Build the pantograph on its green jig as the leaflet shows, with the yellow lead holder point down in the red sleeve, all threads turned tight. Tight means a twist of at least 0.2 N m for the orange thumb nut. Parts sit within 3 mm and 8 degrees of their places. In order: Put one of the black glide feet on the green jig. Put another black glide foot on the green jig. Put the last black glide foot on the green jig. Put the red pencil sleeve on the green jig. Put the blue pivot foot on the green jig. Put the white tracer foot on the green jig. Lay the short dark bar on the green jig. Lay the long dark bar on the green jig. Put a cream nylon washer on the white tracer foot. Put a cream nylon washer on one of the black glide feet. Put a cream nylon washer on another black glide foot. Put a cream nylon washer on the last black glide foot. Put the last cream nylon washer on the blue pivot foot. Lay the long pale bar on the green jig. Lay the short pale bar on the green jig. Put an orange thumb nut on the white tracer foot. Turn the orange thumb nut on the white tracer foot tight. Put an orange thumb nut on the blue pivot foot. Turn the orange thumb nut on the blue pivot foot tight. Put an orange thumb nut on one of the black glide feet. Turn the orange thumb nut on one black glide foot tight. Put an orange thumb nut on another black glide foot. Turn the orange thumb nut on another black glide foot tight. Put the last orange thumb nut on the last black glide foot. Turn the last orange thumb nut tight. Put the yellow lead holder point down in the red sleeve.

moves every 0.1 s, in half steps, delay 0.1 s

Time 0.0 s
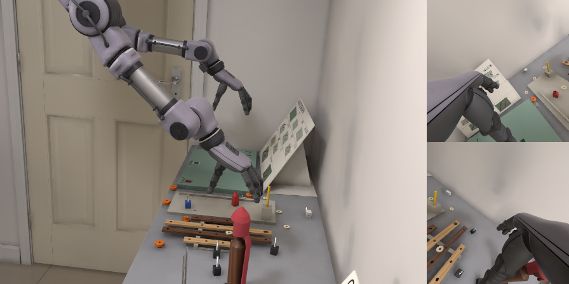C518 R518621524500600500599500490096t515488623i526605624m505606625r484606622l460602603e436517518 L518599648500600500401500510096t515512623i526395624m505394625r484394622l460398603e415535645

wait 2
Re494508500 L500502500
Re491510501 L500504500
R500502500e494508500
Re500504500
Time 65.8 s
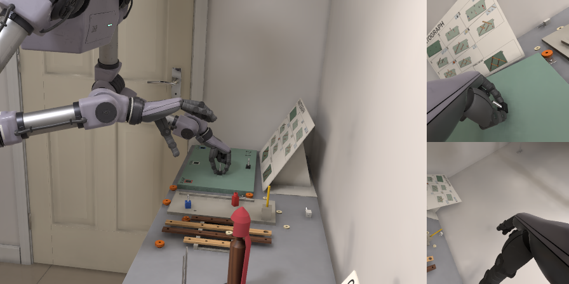C518 R491585524571571501564436542096t515488623i526605624m505606625r484606622l460602603e371571474 L514663666503600500402503478007t515469624i522439626m505455563r488457556l472460551e413587652

hold
Lt501506500i501496500m500500501
Lt501508500i501493500m500501505r500502505l500501504
Lt501509500m500502507r500503506l501503505
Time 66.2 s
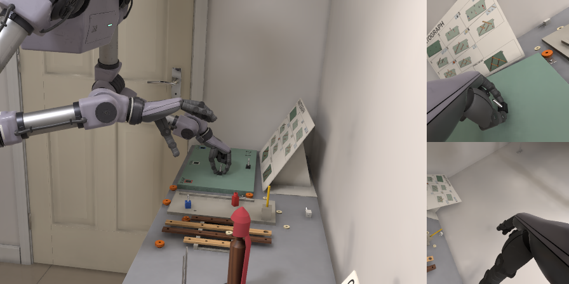C518 R491585524571571501564436542096t515488623i526605624m505606625r484606622l460602603e371571474 L514663666503600500402503478010t515470624i522437626m505455563r488457556l472460551e413587652

Lt500508500m500502508r500502508l501502506
Li500499500m500500506r500501506l500501504
Lt499504501r500500504l500500504
Lt499502501m500499502
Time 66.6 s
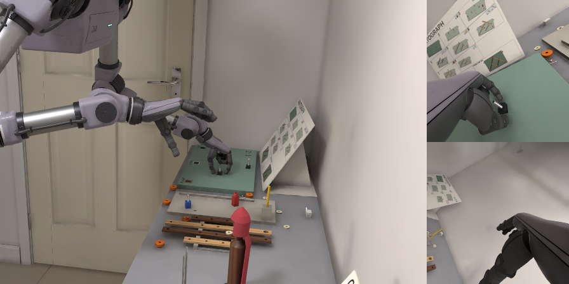C518 R491585524571571501564436542096t515488623i526605624m505606625r484606622l460602603e371571474 L514663666503600500402503478019t516478624i522431626m505457572r489460565l473462557e413587652

hold
L497486501t499501501m500500501
L497460501t499500500
L505440478500510500500t500498500
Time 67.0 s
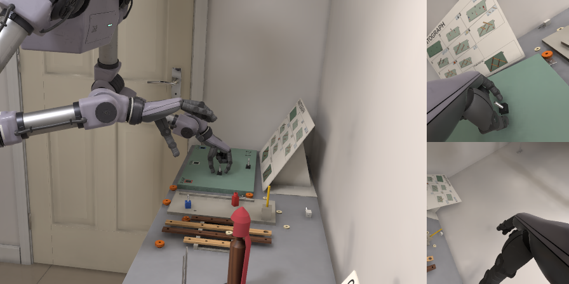C518 R491585524571571501564436542096t515488623i526605624m505606625r484606622l460602603e371571474 L513661666503600500402502478020t515479625i522431626m505456574r489460566l473462559e412587652

L516438440500530500500t500497500
L523448401501548503500
L527464379501558503500t500498500
L529478369499564502500
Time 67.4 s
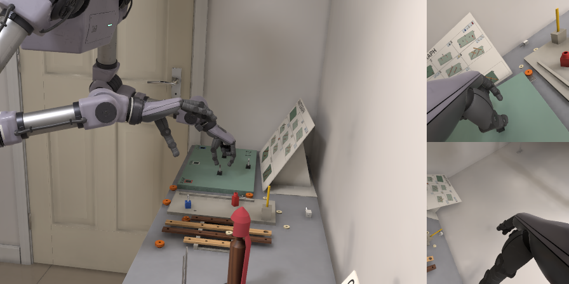C518 R491585524571571501564436542096t515488623i526605624m505606625r484606622l460602603e371571474 L516649652502600500400502503017t515476625i522431626m505456574r489460566l473462559e411587651

L528486367499566502500
L529492369499564502500
L528496373499562502500
L525500385499556502500
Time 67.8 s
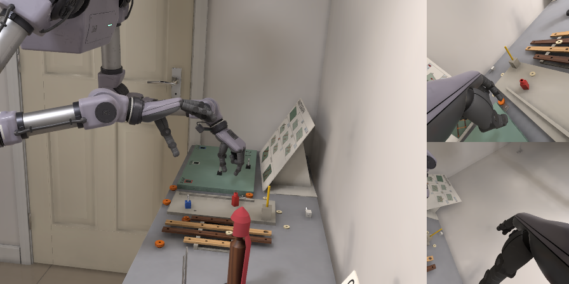C518 R491585524571571501564436542096t515488623i526605624m505606625r484606622l460602603e371571474 L522647624501600500412500547017t515475625i522431626m505456574r489460566l473462559e420592635

L522504403499548502500
L516514429499536502500
L510526459500520500500
L502526484500508500500
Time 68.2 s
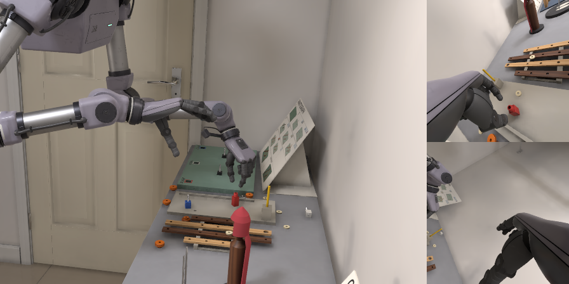C518 R491585524571571501564436542096t515488623i526605624m505606625r484606622l460602603e371571474 L527648606500600501431499572017t515475625i522431626m505456574r489460566l473462559e431592621

L500514496
hold
hold
hold
hold
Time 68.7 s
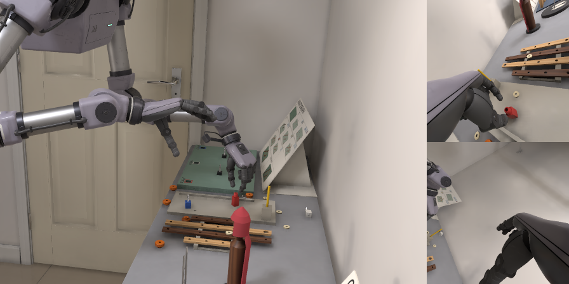C518 R491585524571571501564436542096t515488623i526605624m505606625r484606622l460602603e371571474 L527651605500600501432500573017t515475625i522431626m505456574r489460566l473462559e433592620

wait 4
L497522501
L497544501497502501500
L497550501
L500536500
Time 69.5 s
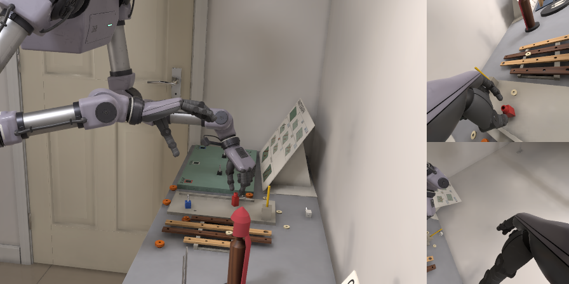C518 R491585524571571501564436542096t515488623i526605624m505606625r484606622l460602603e371571474 L526656605499600500432500574017t515475625i522431626m505456574r489460566l473462559e434592621

L500520500
L500506500
hold
hold
Lt500497500i500502500
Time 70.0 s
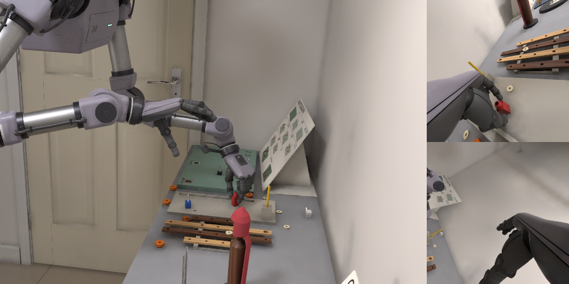C518 R491585524571571501564436542096t515488623i526605624m505606625r484606622l460602603e371571474 L526661605500600500433500574017t515475625i522431626m505456574r489460566l473462559e435591621

Lt500494500i499505500
Li499509500
Lt500494500i499505500
Lt500495500i499506500
Lt501496499i500504499
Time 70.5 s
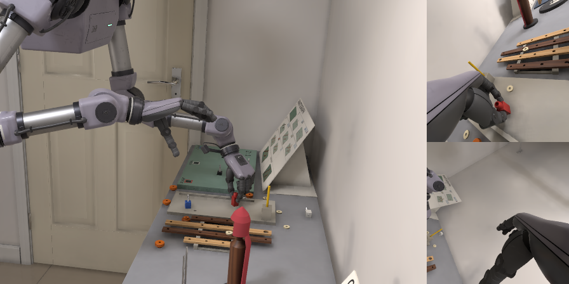C518 R491585524571571501564436542096t515488623i526605624m505606625r484606622l460602603e371571474 L526661605500600500432500574007t515469625i522438626m505456574r489460566l473462559e435591621

Lt501489496i499512495m500500498r500500498l500500498
Lt502482493i498519492m500500497r500500497
Lt502480492i498520491m500500497l500500497
Lt503480493m500500497r500500497
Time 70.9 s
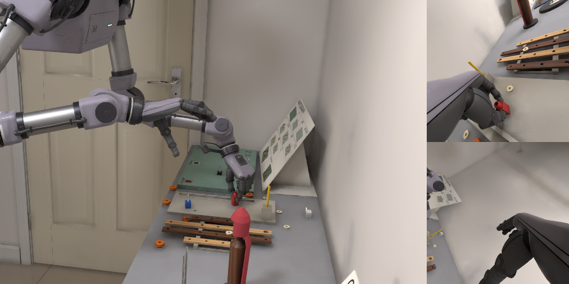C518 R491585524571571501564436542096t515488623i526605624m505606625r484606622l460602603e371571474 L526661605500600500432500574004t513467624i522441625m505456572r489460563l473462558e435591621

Lt505480493m500500497r500500497l500500498
Lm500500497l500500498
Lm500500497r500500497l500500498
L500496500
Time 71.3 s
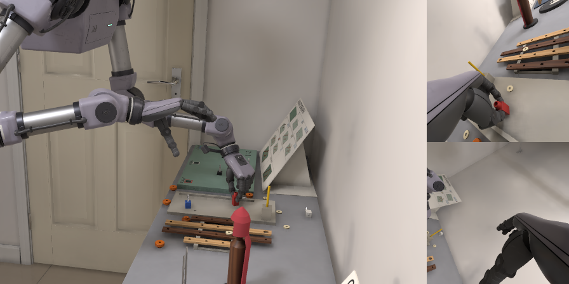C518 R491585524571571501564436542096t515488623i526605624m505606625r484606622l460602603e371571474 L526661605500600500432500574003t513467624i522441625m505456568r489460560l473462555e435591621

L499476502m500500497r500499497l500499498
L493456508500502500500
L467452532500510500500t506481493i498520491m500500497l500499498
L442462558498518499500m500499498r500499499l500499498
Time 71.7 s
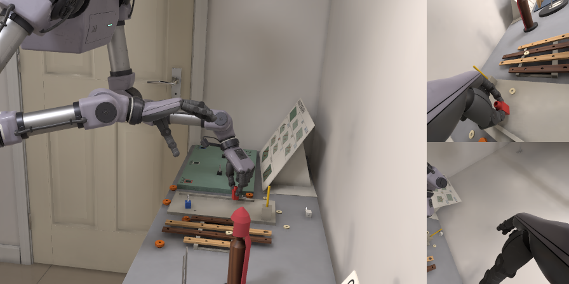C518 R491585524571571501564436542096t515488623i526605624m505606625r484606622l460602603e371571474 L525654606500600499433500575003t513467624i522441625m505456565r488459557l473461553e433592622

L423472579497524501500
L415480586497528501500
L413488587497528501500m500499499r500499499l500499499
L410494589497528503500
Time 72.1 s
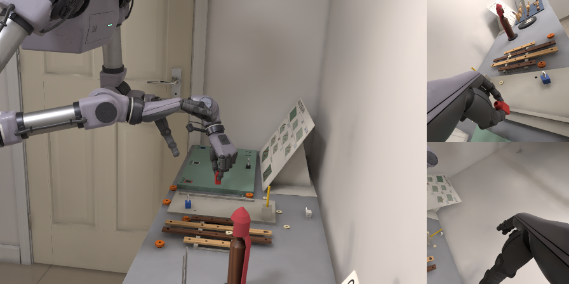C518 R491585524571571501564436542096t515488623i526605624m505606625r484606622l460602603e371571473 L509649622500600499448501585004t514467624i522441625m505455563r488458556l472460551e421591640

L416498585495528502500
L426500576496526500500
L438504563497520501500
L447510552499516502500
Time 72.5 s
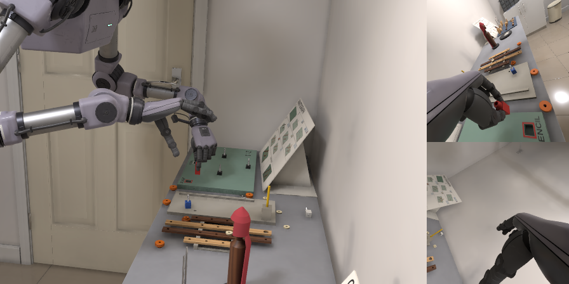C518 R491585524571571501564436542096t515488623i526605624m505606625r484606622l460602603e371571473 L492648639499600497464503593004t514467624i522441625m505454563r488457556l472460551e410580666

L467522534499510502500
L485530516
L497520501497502501500
hold
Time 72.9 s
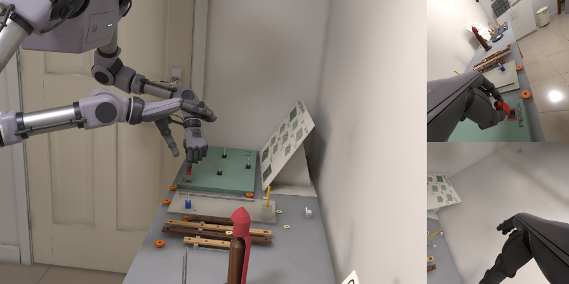C518 R491585524571571501564436542096t515488623i526605624m505606625r484606622l460602603e371571474 L486653644498600496470503595004t514467624i522441625m505454563r488457556l472460551e407575673

L501500503
L499500502
Lt506480493
hold
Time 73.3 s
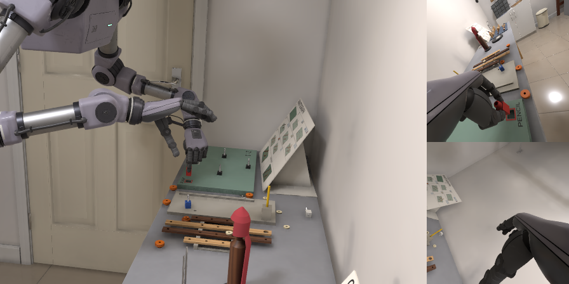C518 R491585524571571501564436542096t515488623i526605624m505606625r484606622l460602603e371571474 L486653645498600496471504596004t514467624i522441625m505454563r488457556l472460551e408576673

hold
hold
hold
L503512497513504510500
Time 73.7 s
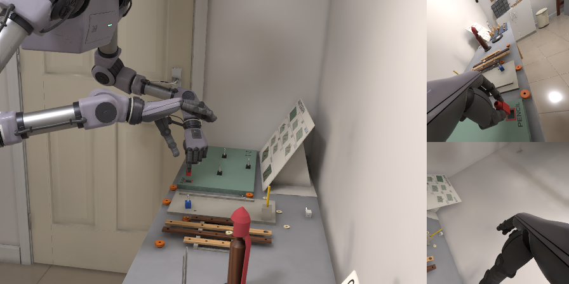C518 R491585524571571501564436542096t515488623i526605624m505606625r484606622l460602603e371571474 L486653645498600496471503596004t514467624i522441625m505454563r488457556l472460551e408576673

L507522494526506517500
L510524487525508519500
L506520491521508517500
L503514497515504510500
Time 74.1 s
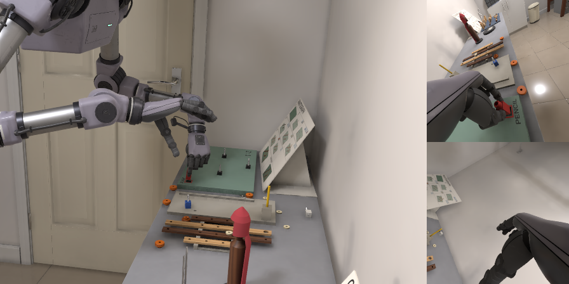C518 R491585524571571501564436542096t515488623i526605624m505606625r484606622l460602603e371571474 L487657644488599510476487596004t514467624i522441625m505454563r488457556l472460551e412582663

L503510499
hold
L500502500
L503500497
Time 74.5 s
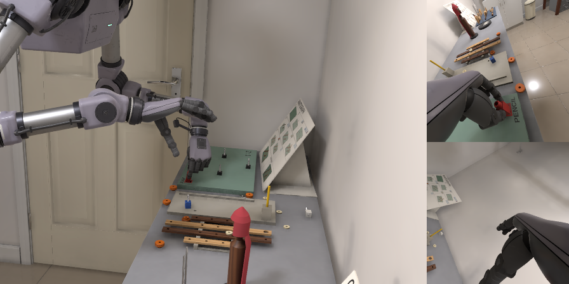C518 R491585524571571501564436542096t515488623i526605624m505606625r484606622l460602603e371571474 L487659644484598515477481596004t515467624i522441625m505454563r488457556l472460551e415585657

L504500495
L504500495
L502502496498500499500
L499502502491500494500
